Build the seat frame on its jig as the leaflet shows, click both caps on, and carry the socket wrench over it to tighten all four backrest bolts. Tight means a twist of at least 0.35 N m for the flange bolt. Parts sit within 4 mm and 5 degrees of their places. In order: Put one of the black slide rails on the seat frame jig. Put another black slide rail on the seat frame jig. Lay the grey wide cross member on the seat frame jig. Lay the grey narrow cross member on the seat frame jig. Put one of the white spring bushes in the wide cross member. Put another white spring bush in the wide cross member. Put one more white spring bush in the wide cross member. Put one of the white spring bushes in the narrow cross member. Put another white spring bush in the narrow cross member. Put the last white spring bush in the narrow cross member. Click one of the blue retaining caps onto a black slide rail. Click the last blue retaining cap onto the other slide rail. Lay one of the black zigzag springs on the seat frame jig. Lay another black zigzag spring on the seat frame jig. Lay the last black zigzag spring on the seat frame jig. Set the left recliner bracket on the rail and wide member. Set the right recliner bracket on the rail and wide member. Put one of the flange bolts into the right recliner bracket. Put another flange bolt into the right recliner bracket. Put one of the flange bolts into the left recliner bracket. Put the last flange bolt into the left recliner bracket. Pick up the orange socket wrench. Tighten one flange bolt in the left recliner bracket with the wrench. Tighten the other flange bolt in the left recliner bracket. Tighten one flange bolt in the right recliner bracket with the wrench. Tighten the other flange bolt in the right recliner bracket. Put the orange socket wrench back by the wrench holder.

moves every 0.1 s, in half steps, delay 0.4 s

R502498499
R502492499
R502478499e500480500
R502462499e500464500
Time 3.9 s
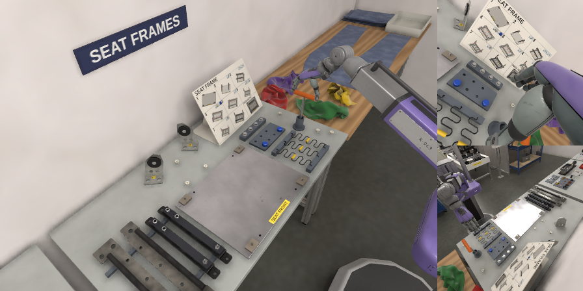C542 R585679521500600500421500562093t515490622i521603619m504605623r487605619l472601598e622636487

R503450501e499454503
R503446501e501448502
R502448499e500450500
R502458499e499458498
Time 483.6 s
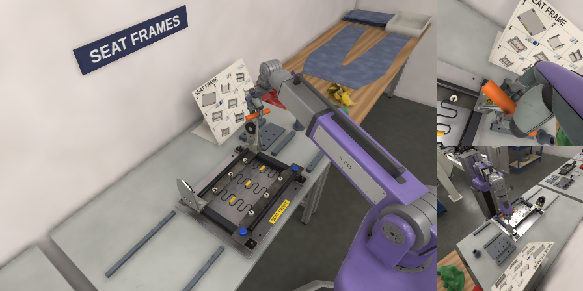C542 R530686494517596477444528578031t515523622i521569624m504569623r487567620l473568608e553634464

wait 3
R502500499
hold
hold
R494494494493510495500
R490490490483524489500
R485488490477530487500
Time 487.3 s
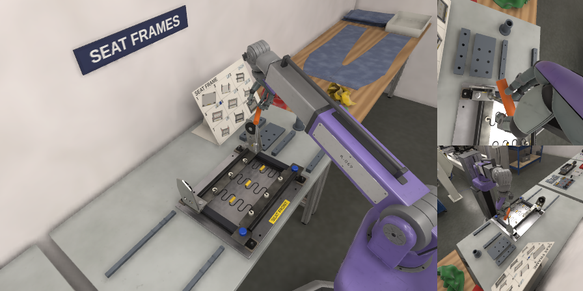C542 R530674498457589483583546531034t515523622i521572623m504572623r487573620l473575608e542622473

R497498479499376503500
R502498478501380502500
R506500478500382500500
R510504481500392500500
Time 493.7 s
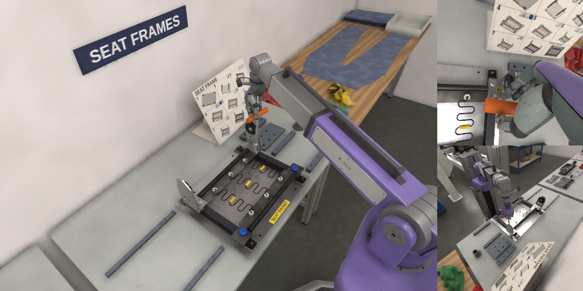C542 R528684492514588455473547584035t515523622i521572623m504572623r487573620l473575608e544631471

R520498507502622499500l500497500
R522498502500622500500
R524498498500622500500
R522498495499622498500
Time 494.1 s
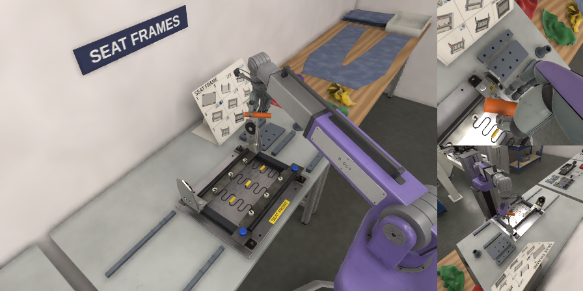C542 R528684496475588460547547575035t515523622i521572623m504572623r487573620l473575607e543631472

R519498489499624498500
R516496487498612501500
R509480491
R502464499500504500500l500498500
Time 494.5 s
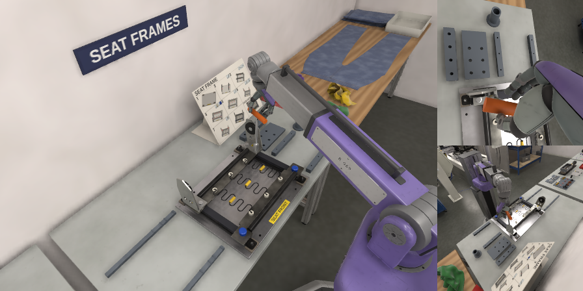C542 R532684498453588499588547504035t515523622i521572623m504572623r487573620l473573607e543631473

R495454507500452500500l500499500
R491456509500420500500l500501500
R486470508500396500500
R482484505500384500500
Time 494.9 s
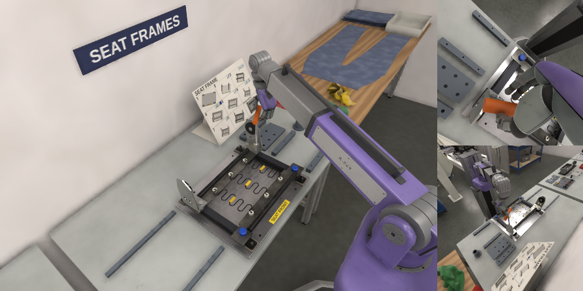C542 R535682497464589529569546445034t515523622i521572623m504572623r487573620l473572607e544630474

R480496502500378500500
R481498499502376499500
R480498493502376499500
R483498489501378502500
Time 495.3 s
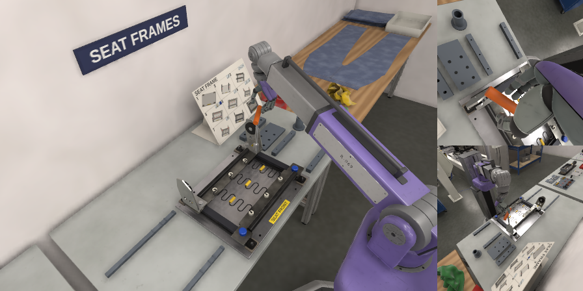C542 R533674498454589508587546484034t515523622i521572623m504572623r487573620l473572607e543623474

R485498485501376502500
R490500482501378502500
R493498479500376500500
R496498477500376500500
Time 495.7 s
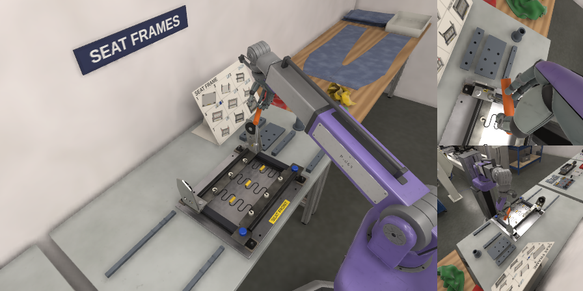C542 R529674497465589471569546556034t515523622i521572623m504572623r487573620l473573607e542623473

R501498477501378502500
R506500478499382503500
R510504481498390501500
R512514484500406500500
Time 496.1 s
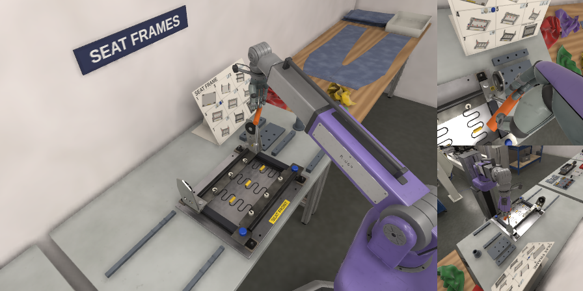C542 R527674493500589454501546589034t515523622i521572623m504572623r487573620l473573607e543623471

R510540490500432500500
R506560494498460501500
R504548498498482501500
hold
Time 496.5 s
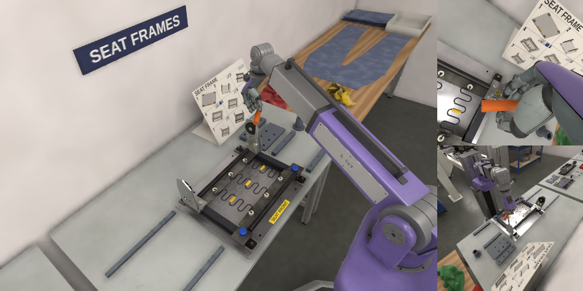C542 R529674490534589468436546561034t515523622i521572623m504572623r487573620l473573607e545623470

R502500499
hold
hold
hold
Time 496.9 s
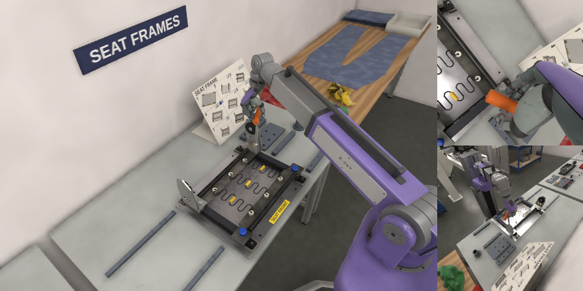C542 R530684489542589481419546535034t515523622i521572623m504572623r487573620l473573607e546631471

R497498506502548499500
R492498514502596499500
R491498516500622500500
R494498519500622500500
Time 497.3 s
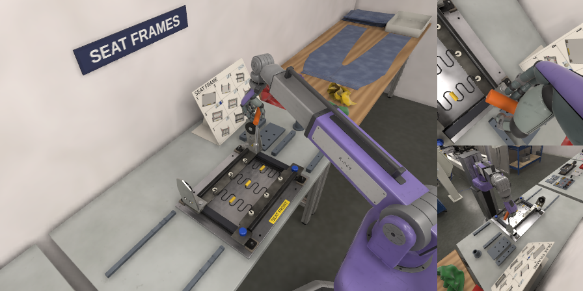C542 R530684489542589481419546535034t515523622i521572623m504572623r487573620l473573607e546631471

R500498521500622500500
R504498520502622499500
R511498519502622499500
R513498516500622500500
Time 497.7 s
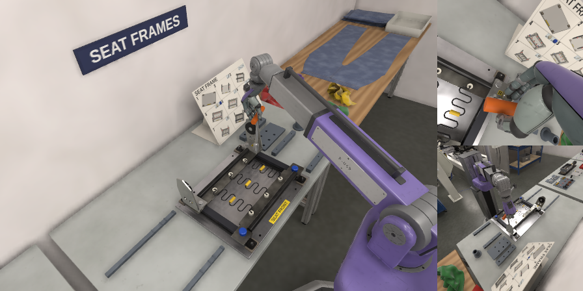C542 R528684490527589462448547572035t515523622i521572623m504572623r487573620l473573607e545631470

R517498514500622500500
R517498511500622500500
R520498507499622498500
R523498504499622498500
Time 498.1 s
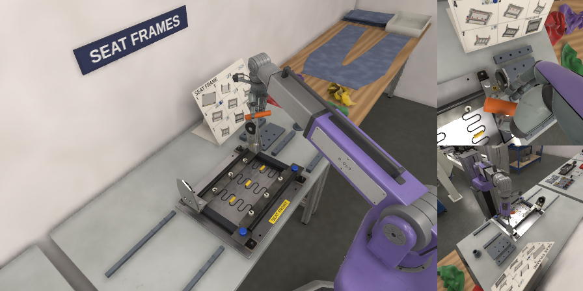C542 R527684494489589455521546586035t515523622i521572623m504572623r487573620l473573607e544631471

R524500498499624498500
R523500492500624500500l500498500
R521498488500622500500l500497500
R516494487499610498500
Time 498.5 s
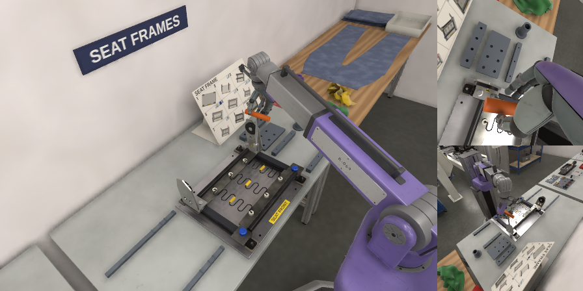C542 R530684498458588478579547540035t515523622i521572623m504572623r487573620l473573607e543631473

R508480493l500497500
R502464499500504500500l500497500
R496454505500452500500l500499501
R490456508500420500500l500502500
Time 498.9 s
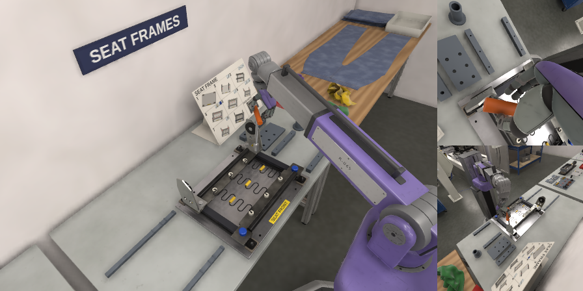C542 R534684498457588518582547466035t515523622i521572623m504572623r487573620l473572607e544631474

R485470510500396500500l500503500
R481484508500384500500l499505500
R480496502500378500500
R480498497500376500500
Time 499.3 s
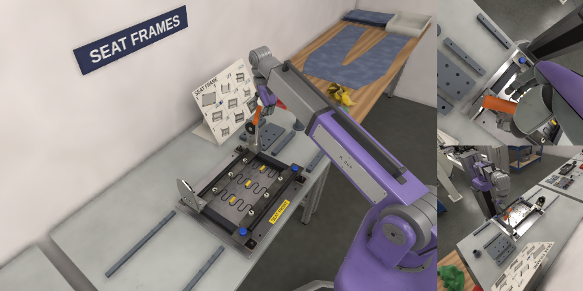C542 R535678498460589524576546455034t515523622i521572623m504572623r487573620l473569608e544626474

R480498493501376502500
R483498489501376502500
R485500485501378502500
R488500482501378502500
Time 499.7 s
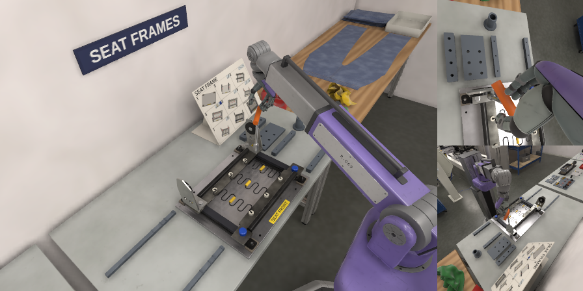C542 R531674498455589488586546521034t515523622i521572623m504572623r487573620l473574608e543623474

R493498479501378502500
R498498476500376500500
R504498477500378500500
R506500478501382502500
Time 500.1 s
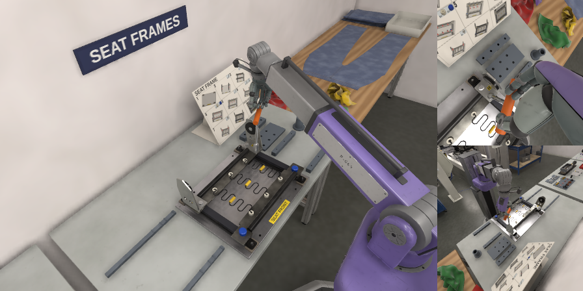C542 R527674495480588458539547580034t515523622i521572623m504572623r487573620l472575608e543623472

R508504482499392503500
R512514484498404501500
R510540490500432500500
R508560493500460500500
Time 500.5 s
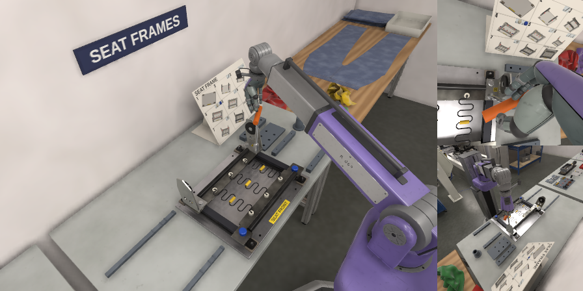C542 R528674491520588458464547581034t515523622i521572623m504572623r487573620l472575608e544623471

R504548498500482500500
R502518499
hold
hold
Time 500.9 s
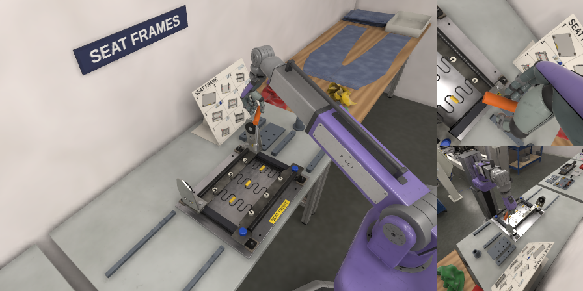C542 R530678489541589479422546542034t515523622i521572623m504572623r487573620l472575608e546626470

hold
hold
R497498506498548501500
R492498514498596501500
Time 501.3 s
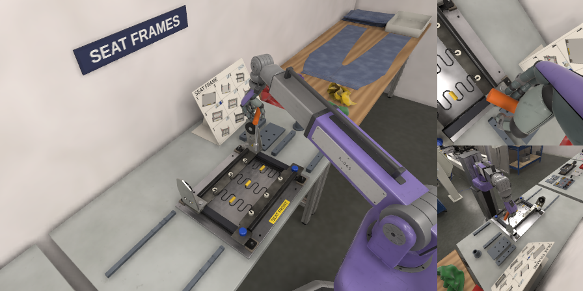C542 R531684489543589482419546535034t515523622i521572623m504572623r487573620l472575608e546632470

R492498518500620500500
R494498519501622502500
R499498519503622501500
R504498520502624499500
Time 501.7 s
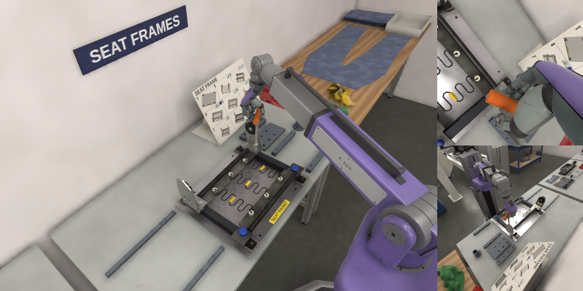C542 R530684489542589481420546537034t515523622i521572623m504572623r487573620l472575608e546632470

R508498519500624500500
R514498517500622500500l500499500
R517498514500622500500
R519498510500622500500
